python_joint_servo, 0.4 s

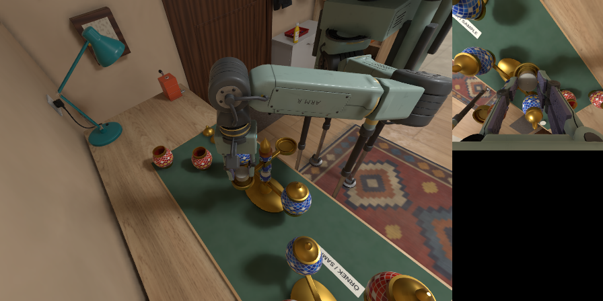R joints -54 106 75 89 73 104 -82, 745 61 231, 0 -1 -100, 68 -74 0, 36. Torso joints 612. Base. Camera 926 312 664, -34 -57 -75, -76 63 -14
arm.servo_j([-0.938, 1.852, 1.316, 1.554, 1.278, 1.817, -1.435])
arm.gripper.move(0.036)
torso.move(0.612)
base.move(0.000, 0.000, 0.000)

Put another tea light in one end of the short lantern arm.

arm.servo_j([-0.940, 1.849, 1.320, 1.560, 1.284, 1.812, -1.436])
arm.gripper.move(0.034)
